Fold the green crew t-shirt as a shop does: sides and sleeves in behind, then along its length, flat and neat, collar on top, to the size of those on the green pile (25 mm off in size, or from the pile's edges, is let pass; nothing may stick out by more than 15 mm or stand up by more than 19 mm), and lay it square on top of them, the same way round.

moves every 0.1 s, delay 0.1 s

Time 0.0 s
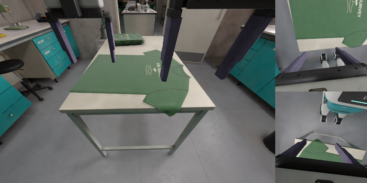C543 R531535298500600500400500495128e597482264 L460542333500600500600500505128e414488276 E497543

hold
R500498500 L500498500
R500494500e500494500 L500494500e500494500
R500489500e500488500 L500489500e500488500
R500484500e500483500 L500484500e500483500
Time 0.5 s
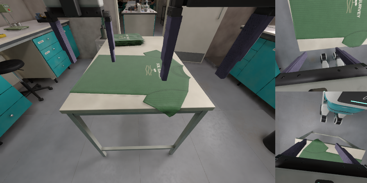C543 R531535298500600500400500495128e597483264 L460542333500600500600500505128e415489275 E497543

R500479500e500481500 L500479500e500481500
R500474500e499479500 L500474500e502479500
R500477500e499479500 L500477500e501479500
R500479500e500479500 L500479500e500479500
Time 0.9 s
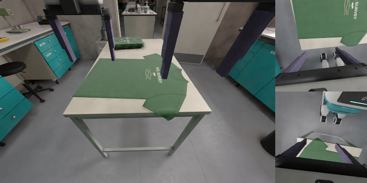C543 R531534298500600500400500495128e597482264 L460540333500600500600500505128e415488275 E497543

R500480500e500479500 L500480500e500479500
R500480500e500480500 L500480500e500480500
R500481500e500481500 L500481500e500481500
R500481500e500481500 L500481500e500481500
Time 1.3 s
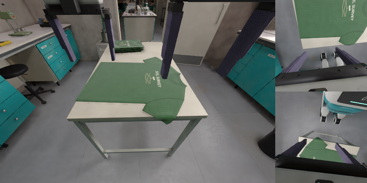C543 R531534298500600500400500495128e597483264 L460540333500600500600500505128e415489275 E497543

R500481500e500481500 L500481500e500481500
R500481500e500481500 L500480500e500481500
R500482500e500481500 L500482500e500481500
R500481500e500481500 L500482500e500481500
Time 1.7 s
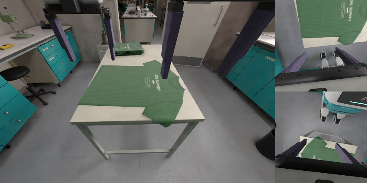C543 R531534298500600500400500495128e597482264 L460540333500600500600500505128e415488275 E497543

R500481500e500481500 L500481500e500481500
R500482500e500481500 L500481500e499481500
R500481500e500480500 L500481500e500480500
R500480500e500480500 L500481500e500480500
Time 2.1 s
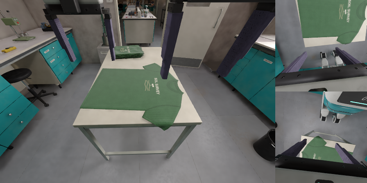C543 R531534298500600500400500495128e597482264 L460541333500600500600500505128e415488275 E497543

R500481500e500480500 L500481500e500480500
R500483500e501481500 L500483500e499481500
R500487500e502482501 L500487500e498482501
R500493500e501489501 L500492500e498489501
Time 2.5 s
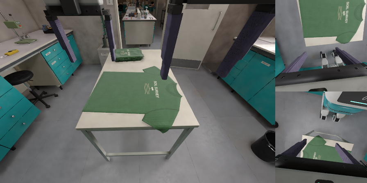C543 R531535298500600500400500495128e597483264 L461541333500600500600500505128e415489275 E497543

hold
R500499500
hold
L500499500
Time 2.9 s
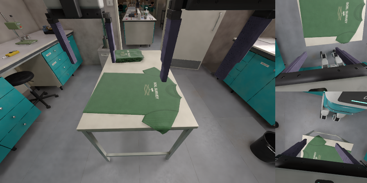C543 R531536298500600500400500495128e597482264 L460542333500600500600500505128e414488276 E497543

hold
B503500500
B513500500
B526500500
B531500500
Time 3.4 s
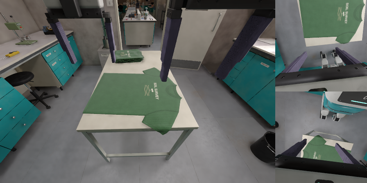C543 R531535298500600501400500495128e597483265 L460542334500600500600500505128e414489277 E497543

B525500501
hold
hold
B499500499
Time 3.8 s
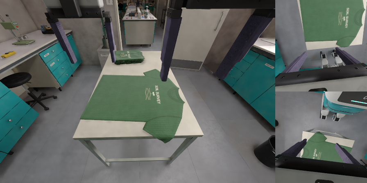C544 R531536298500600500400500495128e597482264 L460543333500600499600500505128e414488275 E497543

B502500499
B503500500
B504500501
B505500500
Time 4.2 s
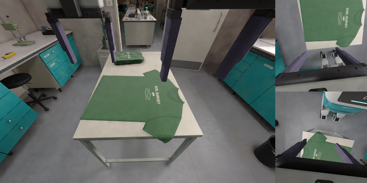C543 R531536298500600500400500495128e597482264 L460542333500600500600500505128e414488275 E497543

B506500500
B507500500
B508500500
R500500500 B508500500
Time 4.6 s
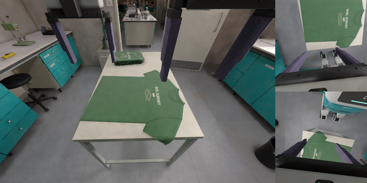C543 R531535298500600500400500495128e597482265 L460542333500600500600500505128e414488276 E497543

B508500500
B509500500
B510500500
B510500500
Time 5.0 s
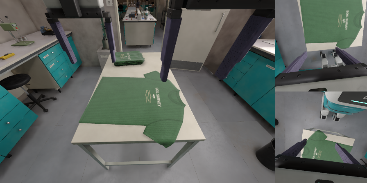C543 R531535298500600500400500495128e597482265 L460542333500600500600500505128e414488276 E497543

B510500500
B510500500
B510500500
B511500501
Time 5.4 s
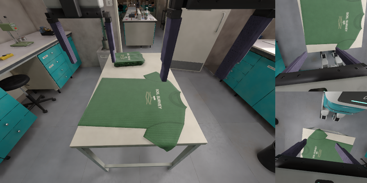C543 R531535298500600500400500495128e597482265 L460542333500600500600500505128e414488276 E497543

B511500501
B510500500
B510500500
B510500500
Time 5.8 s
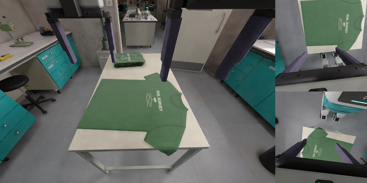C543 R531536298500600500400500495128e597482264 L460542333500600500600500505128e414488275 E497543

B510500500
B509500500
B508500500
B508500500
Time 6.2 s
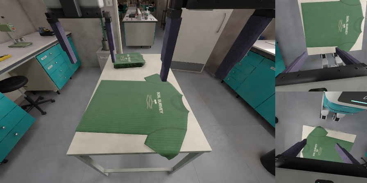C543 R531536298500600500400500495128e597482265 L460542333500600500600500505128e414488276 E497543

B508500500
B507500500
B506500500
B505500500
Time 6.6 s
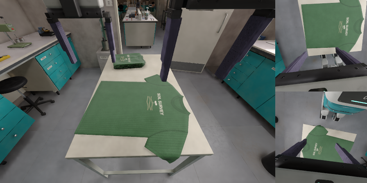C543 R531536298500600500400500495128e597482265 L460542333500600500600500505128e414488276 E497543

B504500500
B503500500
B503500500
hold
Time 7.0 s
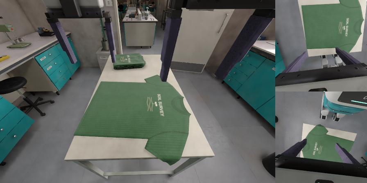C543 R531535298500600500400500495128e597482265 L460542333500600500600500505128e414488276 E497543

hold
hold
hold
hold
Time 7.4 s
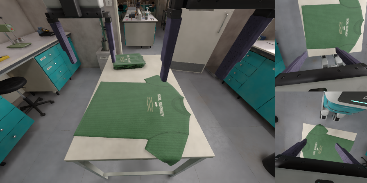C543 R531535298500600500400500495128e597482265 L460542333500600500600500505128e414488276 E497543

hold
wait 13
E503509
E508527
E513545
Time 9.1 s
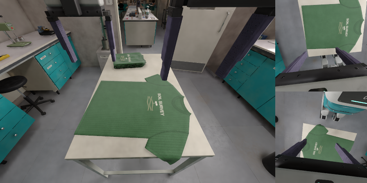C546 R532535298500600500400500496128e597482264 L462541334500600500600500504128e415488277 E497545

E514547
E509532
hold
hold
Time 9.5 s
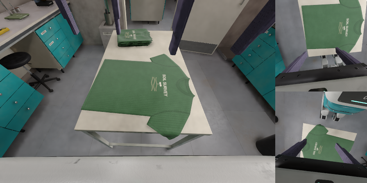C555 R535531299500600500400500501128e599478261 L467538338500600500600500499128e417484283 E500555

hold
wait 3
R503503502500502500500 L497502500500498500500
R506506504500504500496 L493505501500497500496
R510509506500506500500 L490508502500495500500
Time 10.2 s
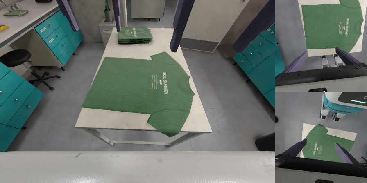C555 R536532299500600500400500503128e600479261 L466539338500600500600500501128e416485283 E500555

R513513509500508500491 L487511501500492500491
R517517511500511500500 L482514501500490500500
R520520512500513500494 L479517503500489500492
R522523514500515500500e512509497 L477520503500487500500
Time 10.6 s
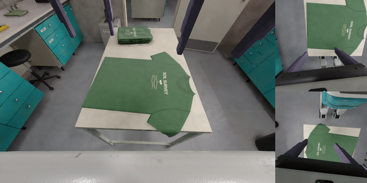C555 R543539303500600500402500518113e605483261 L459544339500600500599500514114e410487282 E500555

R523525515500517500494 L476522503500485500494
R523526515500517500500 L476523502500485500500
R523527514500517499495 L477524502500485500494e486505495
R522527514501518499500 L478524503500485500500
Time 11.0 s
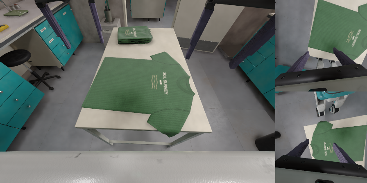C555 R553550310500600499409500542102e610488261 L448554340500600500594500535102e402490280 E500555

R521527513501517500494 L478524503500485500494
R519528512500517500500e512517503 L479525502500485500500e484515500
R518528512500517500494e512521506 L481525502500485500494e484517501
R518528512500517500500e510519504 L482525502500485500500
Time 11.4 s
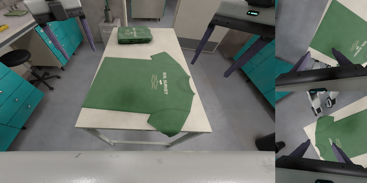C555 R562563315500600500424500565090e615496262 L439565341500600500583500556090e395496280 E500555

R517528511501517500494e509518503 L483526502500485500494
R515528509501518499500e508518504 L485526501500485500500e488516501
R514528509500518499494e508520505 L486527501500485501495e487522502
R513529509500517500500 L486528502500485501500
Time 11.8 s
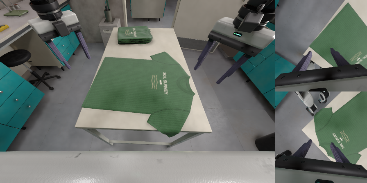C555 R569574319500600500442500581084e618502263 L432576342501600500569500572084e391500280 E500555

R511529508500517500494 L487527502500485500494
R510529506501517500500e505517503 L489526501500485500500
R510529505501517500495e506518503 L490528501500485500494e493518501
R508530505500517500500 L492528501501485500500e492519501
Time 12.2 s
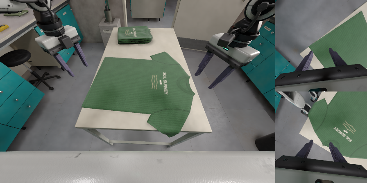C555 R574587323500600500466500594072e621510265 L427588343500600499550500587073e388507280 E500555

R507530505500517500494 L493529501501485500494
R505529504501517500500e502516504 L495528501500485500500
R504529502501517500495e503518503 L496528500500485500495
R503530501500516500500 L498529500500486500500e497518503
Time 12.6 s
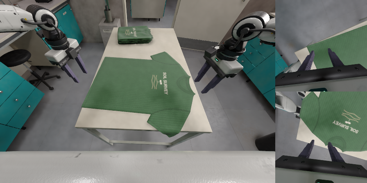C555 R578602325500600500495500600056e622518267 L424602343500600500525500597056e386515282 E500555

R501530501500514500500 L499529500500488500500
R500531501501508500500 L499530500500493500500
R500531500 L500530501
R500528500500500500500 L500528500
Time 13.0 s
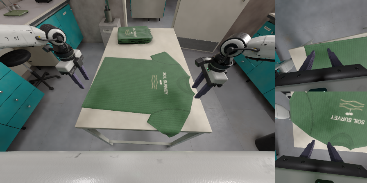C555 R578614325500600500512500599056e621521269 L423614343500600499511501599056e386521283 E500555

R500525500e500516503 L500526500
R500522500 L500522500
R500518500 L500517500
R500512500 L500512500
